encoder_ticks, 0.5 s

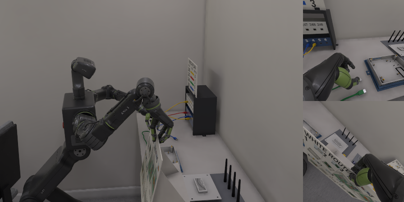R joints 159 77 -114 66 90 -115 -13, 321 -591 374, -27 1 -96, 96 0 -27, 0, tips 15 36 124, 21 49 125, 4 48 124, -12 45 121, -28 48 109. L joints 72 61 -78 125 58 -46 84, 457 102 117, -2 -61 -79, -100 3 1, 17, tips 15 -25 124, 15 -70 125, 7 -43 74, -10 -40 66, -22 -39 60. Torso joints 346. Base. Camera 71 -1679 905, 20 93 -32, 98 -21 -2
3853,2922,754,2794,3071,741,1899,0,15,36,124,21,49,125,4,48,124,-12,45,121,-28,48,109,2871,2745,1160,3467,2703,1530,2998,17,15,-25,124,15,-70,125,7,-43,74,-10,-40,66,-22,-39,60,346,0,0,2048

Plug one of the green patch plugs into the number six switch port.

3853,2920,754,2793,3071,740,1898,0,10,62,112,19,32,117,5,44,122,-10,40,118,-28,48,109,2787,2732,1116,3433,2578,1606,3033,17,15,-25,124,15,-70,125,7,-43,74,-10,-40,66,-21,-39,60,346,0,0,2048
